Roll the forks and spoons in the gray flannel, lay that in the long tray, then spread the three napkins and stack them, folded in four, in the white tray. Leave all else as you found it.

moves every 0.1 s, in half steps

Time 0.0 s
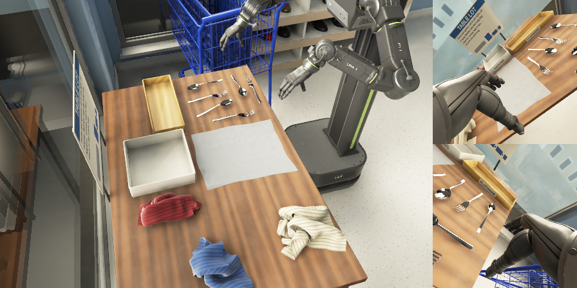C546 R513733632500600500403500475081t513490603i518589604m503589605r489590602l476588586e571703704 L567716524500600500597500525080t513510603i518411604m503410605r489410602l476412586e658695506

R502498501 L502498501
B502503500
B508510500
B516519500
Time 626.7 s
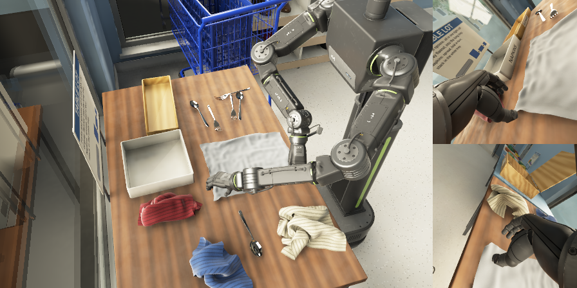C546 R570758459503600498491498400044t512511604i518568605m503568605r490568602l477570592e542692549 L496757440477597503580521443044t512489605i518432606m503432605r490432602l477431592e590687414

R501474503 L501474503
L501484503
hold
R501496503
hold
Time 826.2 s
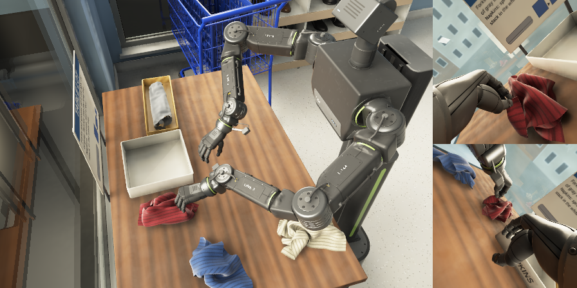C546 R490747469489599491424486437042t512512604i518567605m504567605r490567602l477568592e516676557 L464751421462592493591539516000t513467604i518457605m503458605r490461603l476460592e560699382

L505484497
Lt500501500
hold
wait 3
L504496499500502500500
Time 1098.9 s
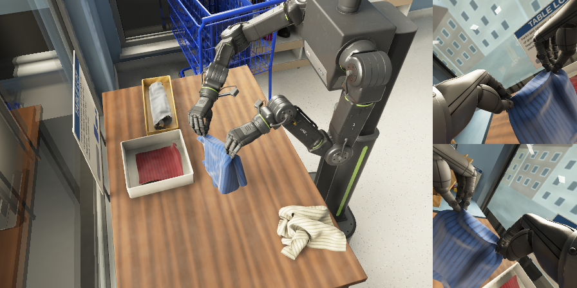C546 R484703458497590456446461425000t514527604i518537604m506538605r490538602l477540592e515683567 L504700437457590490578543545000t513470605i517459605m504459605r489462602l476449591e596723455

R500508546492512490500 L484488535495518509500e505494437
R500508546492512490500 L484488535495518509500e501492436
R500506546494512490500 L484486535495518509500e498488439
R500506544494512492500 L484488535494518507500e496490455
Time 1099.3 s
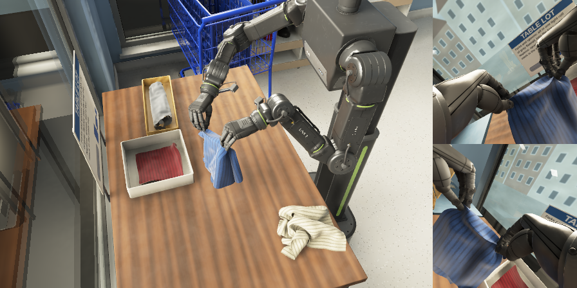C546 R483705465499588453438462431000t514527604i518537604m506538605r490538602l477540592e518686574 L501698443451587491580548535000t513470605i517459605m504460605r489462602l476449591e596721445

R498506545492512492500 L487488534496518507500
R500508544492512492500 L486488536496518507500
R503508542490512491500 L490486537496516507500
R507510541490512491500 L491486539494516507500
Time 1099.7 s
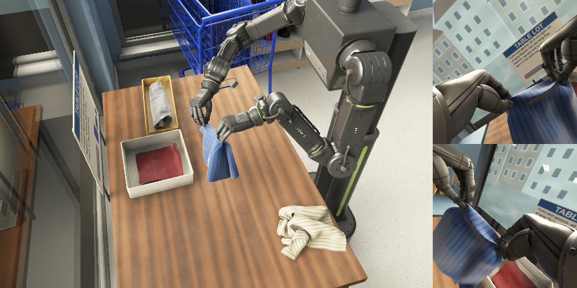C546 R483706472499586449432462437000t514527604i518537604m506538605r490538602l477540592e521689581 L498696448447585494581552526000t513470605i517459605m504460605r489462602l476449591e595720441

R510510540488512490500 L493488540496516505500
R512510539488514490500 L495488540497516503500
R513510537486514492500 L495488540497516503500
R513510537486514492500 L497486541497514503500
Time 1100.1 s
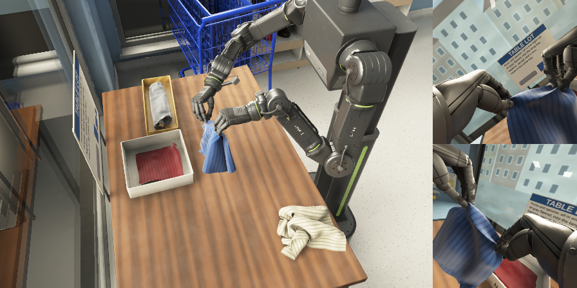C546 R485707479500582443425462446000t514527604i518537604m506538605r490538602l477540592e526693587 L497694455445584497582555517000t513470605i517459605m504460605r489462602l476449591e593720442

R513510537486512492500 L497486543497514503500
R513510537488512492500 L497486543497516503500
R513510537488514492500 L495486542497516503500
R513510537488514492500 L495488540496516505500
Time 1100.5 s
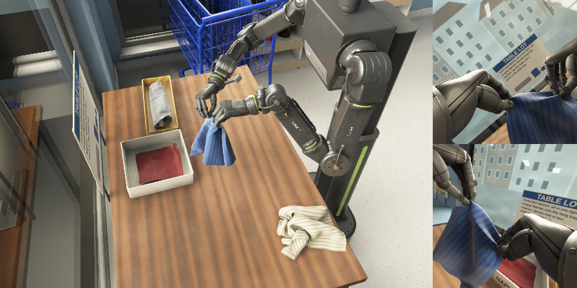C546 R486709485499577436420461455000t514527604i518537604m506538605r490538602l477540592e533697592 L496692462443582500582556509000t513470605i517459605m504460605r489462602l476449591e591720442

R513510537488514492500 L495488540496514505500
R513510535488512492500 L498488539497514503500
R510508530489510493500 L497488532497512503500
R511508522491508493500 L499490525498510501500
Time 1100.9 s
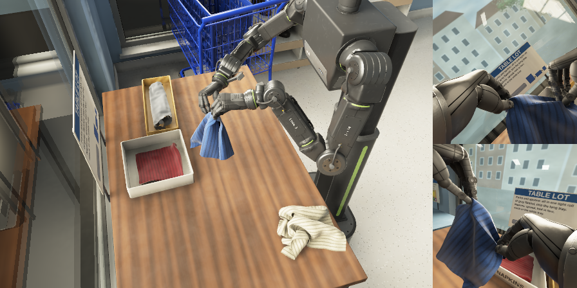C546 R488710490497572431415462463000t514527604i518537604m506538605r490538602l477540592e539700597 L495690469442581503581558501000t513470605i517459605m504460605r489462602l476449591e588719443

hold
hold
hold
R502500501
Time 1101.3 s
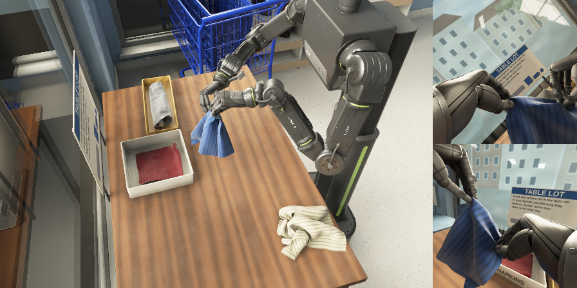C546 R489711492497571430414463466000t515527604i518537604m506538605r490538602l477540592e542701598 L494690471442581504581558499000t513470605i517459605m504460605r489462602l476449591e587719443

hold
hold
hold
hold
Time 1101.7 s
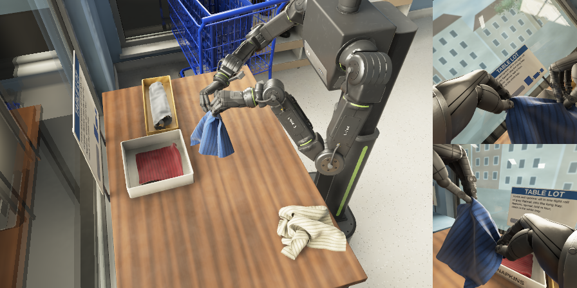C546 R489711492497571430414463466000t515527604i518537604m506538605r490538602l477540592e542701598 L494690471442581504581558499000t513471605i517459605m504460605r489462602l476449591e587719443

hold
hold
hold
hold
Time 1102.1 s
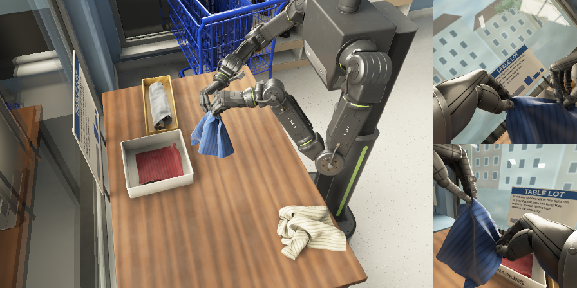C546 R489711492497571430414463466000t515527604i518537604m506538605r490538602l477540592e542701598 L494690471442581504581558499000t513471605i517459605m504460605r489462602l476449591e587719443

hold
hold
hold
hold
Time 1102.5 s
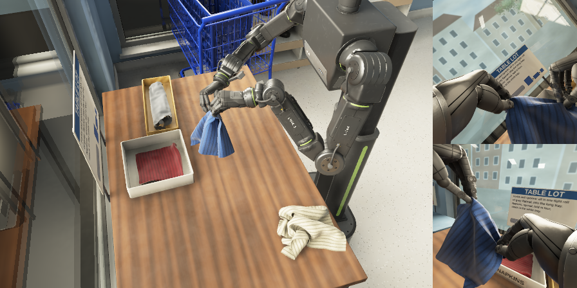C546 R489711492497571430414463466000t515527604i518537604m506538605r490538602l477540592e542701598 L494690471442581504581558499000t513471605i517459605m504460605r489462602l476449591e587719443

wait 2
Rt500517494i499492496m498495498r500502501l500501500
R502502499t499506498i500505501m497506501r498512503l497509502
R501504496t498488501i502526504m498523502r498526502l498523502
Rt499478501i502531502m499536501r499529501l500532500
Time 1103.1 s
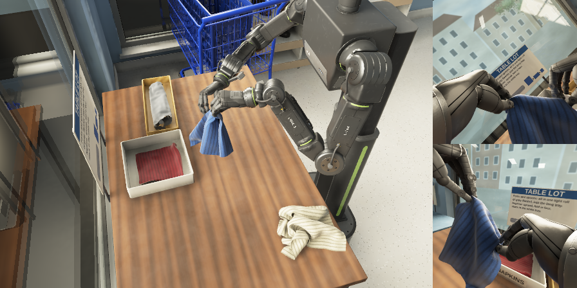C546 R489711491497571430414463466015t513524604i518552607m503551607r488555604l474555594e542701598 L494690471442581504581558499000t513471605i517459605m504460605r489462602l476449591e587719443

R501502496t499476501i501529500m500526500r500524498l501523499
R503500497t500486500m500513498r502512498l501512498
R503502497m500505498r502506498l502506498
R503502497
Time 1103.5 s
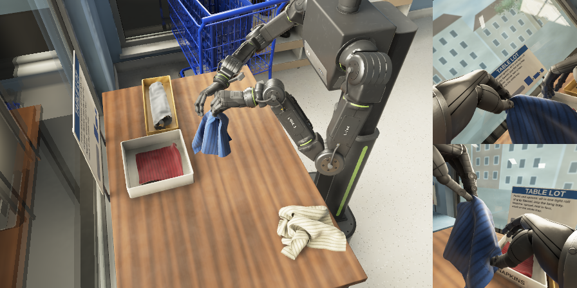C546 R489712491497571430414463466055t513505605i518574606m503572605r489573602l476573592e542702597 L494690471442581504581558499000t513471605i517459605m504460605r489462602l476449591e587719443

R501502496
R501502496r500501500
hold
R503500497
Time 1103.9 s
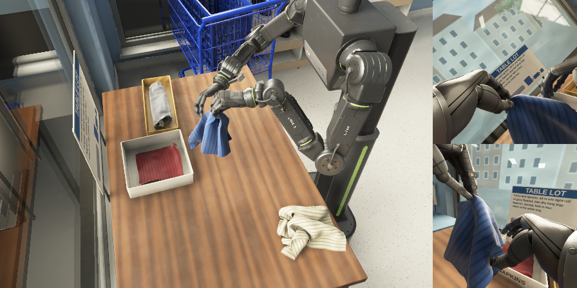C546 R489712490497571430414463466056t513505605i518574606m503573605r490574602l477574592e542702597 L494690471442581504581558499000t513471605i517459605m504460605r489462602l476449591e587719443

R502500499
hold
hold
hold
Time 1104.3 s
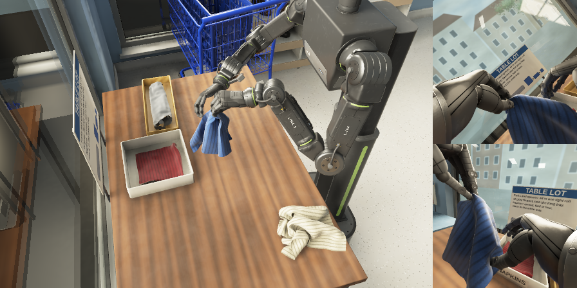C546 R489712490497571430414463466056t513505605i518574606m503573605r490574602l477574592e542702596 L494690471442581504581558499000t513471605i517459605m504460605r489462602l476449591e587719443

hold
R503498497
hold
hold
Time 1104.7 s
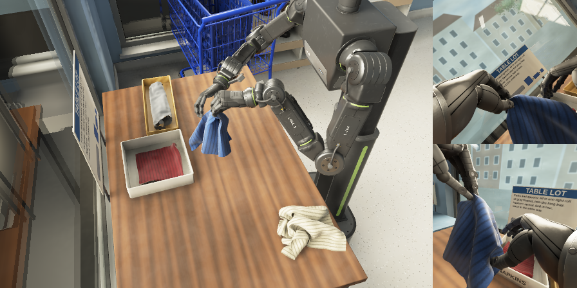C546 R489712490497571430414463466056t513505605i518574606m503573605r490574602l477574592e542702596 L494690471442581504581558499000t513471605i517459605m504460605r489462602l476449591e587719443

hold
hold
hold
hold
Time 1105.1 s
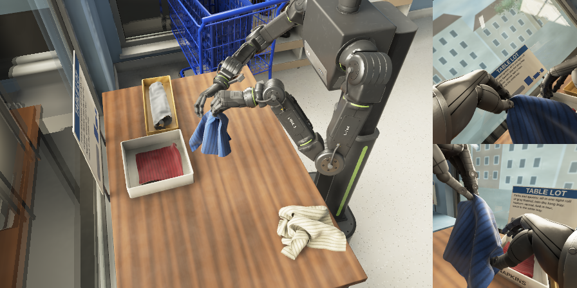C546 R489712490497571430414463466056t513505605i518574606m503573605r490574602l477574592e542702596 L494690471442581504581558499000t513471605i517459605m504460605r489462602l476449591e587719443

hold
hold
hold
hold
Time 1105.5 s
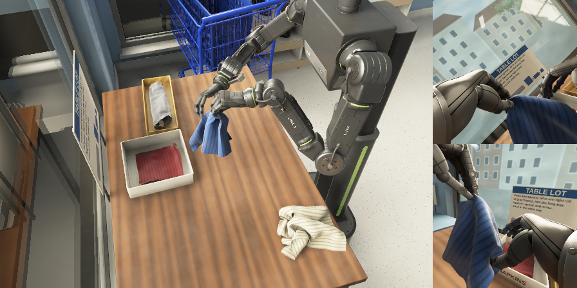C546 R489712490497571430414463466056t513505605i518574606m503573605r490574602l477574592e542702596 L494690471442581504581558499000t513471605i517459605m504460605r489462602l476449591e587719443

hold
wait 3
R504498501499502496500t500496500i500504500m500504500r500504500l499505498
R504498499500502492500t500491500i500509500m500510500r500509500l499509497
R504498499502504486500t500490500i500510500m500510500r500509500
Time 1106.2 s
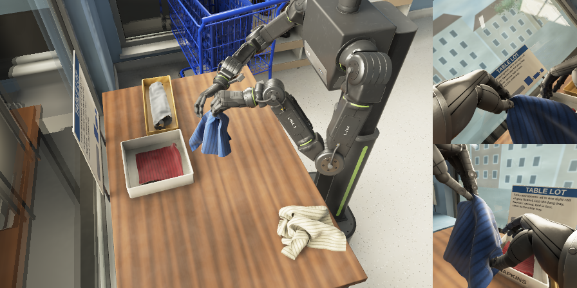C546 R489712490498571430413464466060t513503605i518576606m503576605r490576602l477575592e542703596 L494690471442581504581558499000t513471605i517459605m504460605r489462602l476449591e587719443

R504498499501506482500m500507500r500507500l500508497
R504498501502506478500l500505498
R504498501503506476500
R504498501503506476500e483490495
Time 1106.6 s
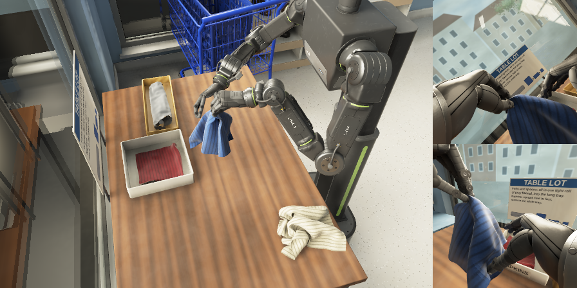C546 R489712490504572430408475469078t513494605i518585606m503584605r490585602l477584588e540702595 L494690470442581504581558499000t513471605i517459605m504460605r489462602l476449591e587719443

R504498499503508476500
R504498499503508476500
R504496499502506478500
R504496499501506480500
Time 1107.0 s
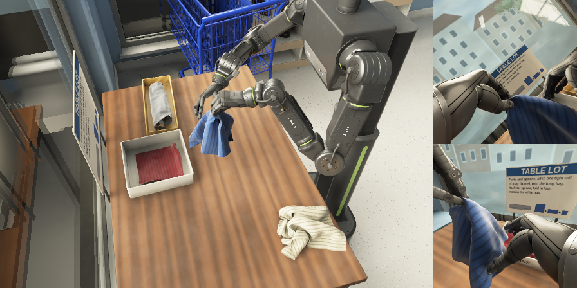C546 R490712490511571431404489473078t513494605i518585606m503584605r490585602l477584588e538701594 L494690471442581504581558499000t513471605i517459605m504460605r489462602l476449591e587719443

R504498499502504484500
hold
hold
R502498501501500498500
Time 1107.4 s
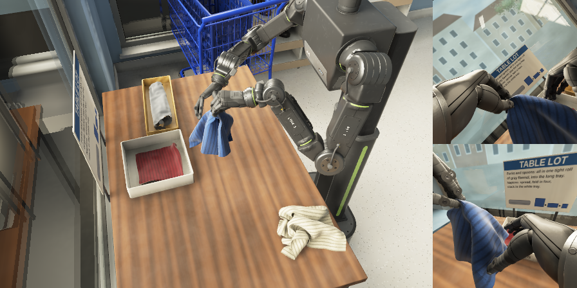C546 R490712490515571431403496475078t513494605i518585606m503584605r490585602l477584588e537701593 L494690471442581504581558499000t513471605i517459605m504460605r489462602l476449591e587719443

hold
hold
hold
hold
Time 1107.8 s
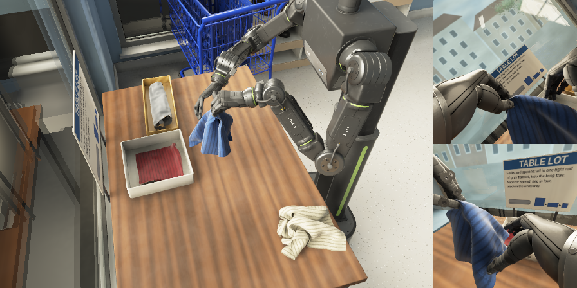C546 R490712490516571431403497475078t513494605i518585606m503584605r490585602l477584588e537701593 L494690471442581504581558499000t513471605i517459605m504460605r489462602l476449591e587719443

hold
hold
hold
hold
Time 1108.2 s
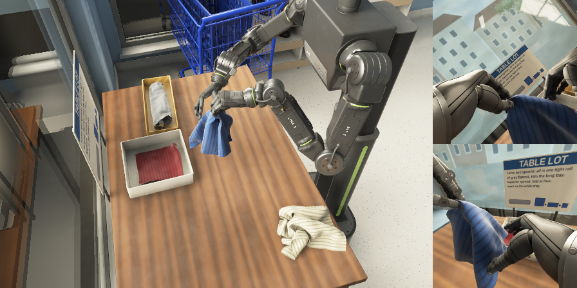C546 R490712490516571431403497475078t513494605i518585606m503584605r490585602l477584588e537701593 L494690471442581504581558499000t513471605i517459605m504460605r489462602l476449591e587719443

hold
R503496503500504500500t500495499i500504499m500505500r500505500l500504498
R502492507498506499500
R501486513498510499500i500504499
R500482515498512501500
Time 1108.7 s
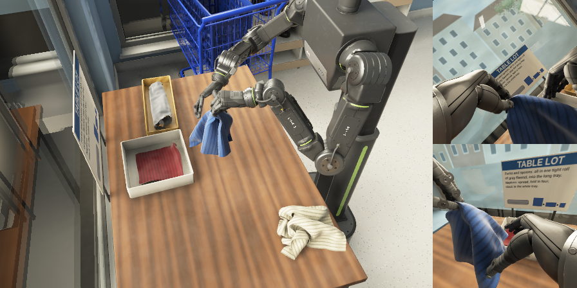C546 R490711491514570430403497477081t513490603i518588605m503589605r490590602l477587586e538701593 L494690470442581504581558499000t513471605i517459605m504460605r489462602l476449591e587719443

R503478513498514501500
R504474507496514499500
R508468500496512499500
R510466494496512499500
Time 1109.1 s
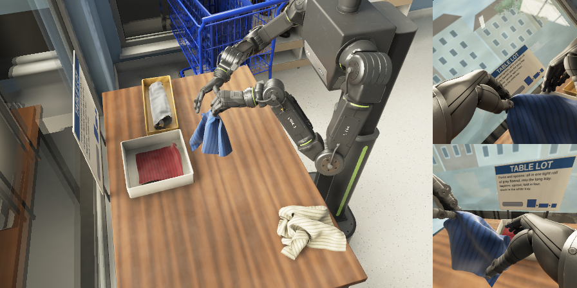C546 R490708492509569428401497484081t513490603i518589604m503589605r490590602l477588586e539702593 L494690471442581504581558499000t513471605i517459605m504460605r489462602l476449591e587719443

R511464491498512499500
R511462489498512499500
R511460489498512501500
R511464489496512501500
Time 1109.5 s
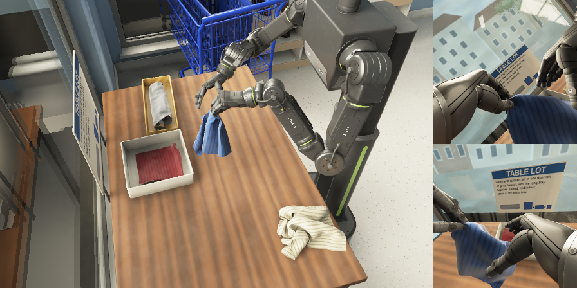C546 R491702491504568427400497491081t513490603i518589604m503589605r490590602l477588586e538703590 L494690470442581504581558499000t513471605i517459605m504460605r489462602l476449591e587719443

R510472486496510501500
R509484484498508499500
R508498479
R508510477
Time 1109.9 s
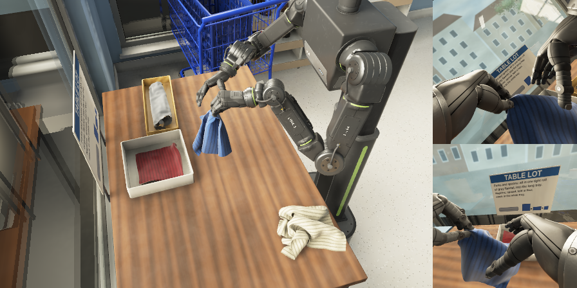C546 R493698488500567426400497497081t513490603i518589604m503589605r490590602l477588586e538705585 L494690470442581504581558499000t513471605i517459605m504460605r489462602l476449591e587719443

R507516475e500506484
R507518475
R506518477
R506518477
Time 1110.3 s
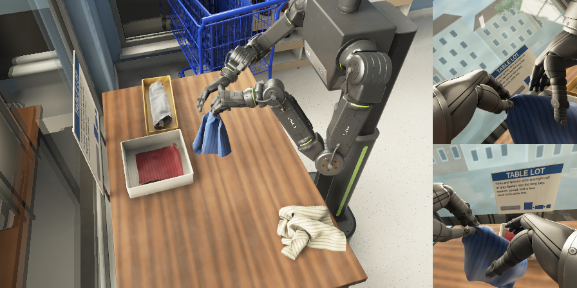C546 R493701484500567426400497497081t513490603i518589604m503589605r490590602l477588586e538706582 L494690470442581504581558499000t513471605i517459605m504460605r489462602l476449591e587719443

R508516479
R505512483
R505506489
hold
